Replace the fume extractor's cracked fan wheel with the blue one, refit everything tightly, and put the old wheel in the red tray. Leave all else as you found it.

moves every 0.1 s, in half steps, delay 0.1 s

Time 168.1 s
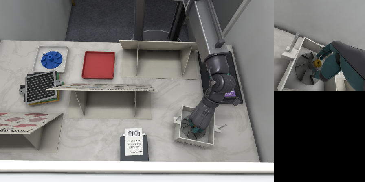C567 R573700296500600501454501411041t514519622i524575623m507575623r491531578l482532570e579647346

Ri500493500
Rt500504500i500493500m500495500
Rt500504500i500493499m500495500
Rt500504500i500493499m500495500
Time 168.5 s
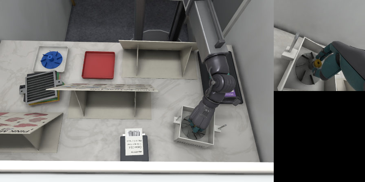C567 R573700296500600501454501411030t515524622i524567623m507570623r491531578l482532570e579647346

Rt500504500i500494499m500495500
Rt500504500i500501500m500495500
Rt500504500m500498500
Rt500506499i499498500m500497499
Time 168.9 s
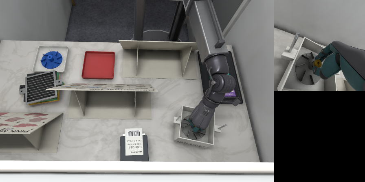C567 R573700295500600501454500411021t515528622i525563623m507565623r491531578l482532570e579647346

Rt502519493i498490498m499490496r500499496l501500498
R498500500t502520492i498488497m499488495l502499496
R498500500500488500500t502523490i498488496m499487494r500499496
R496500500500470500500t502523490i498487497m499486494r500499496l502500496
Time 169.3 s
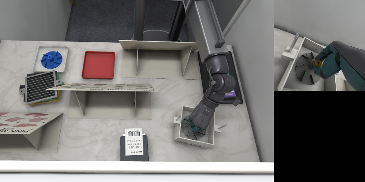C567 R573700296500600501454501411018t516530622i524563623m506565623r491531576l482532568e579647346

R496500500500458500500t502525489i498487496m499486494r500499496l502500496
R494498500500452500500t502528487i497485496m499485493r500499496
R494498500500450500500t501531485i497483495m500483492r500499496l501499496
R494500500500452500500t501532484i497482494m500483492r500499496l500499496
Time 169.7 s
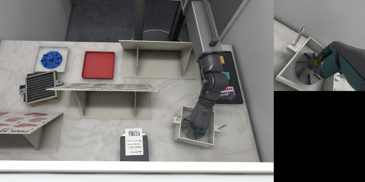C567 R573700296499600501480500402017t518531621i524562623m505563622r492530572l484531563e572647348

R494500500500452498500t500532484i497481494r500499496
R496500500500452498500r500499496l500500498
R496498500500462500500i496482494r500499496l500501498
R494498500500482500500
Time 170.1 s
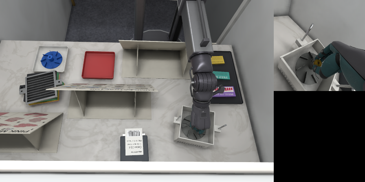C567 R573700296499600500516500401016t518532621i524562623m506563622r492528569l484530559e564647347

hold
Rt499531484r500500497
hold
R494500500500492500500
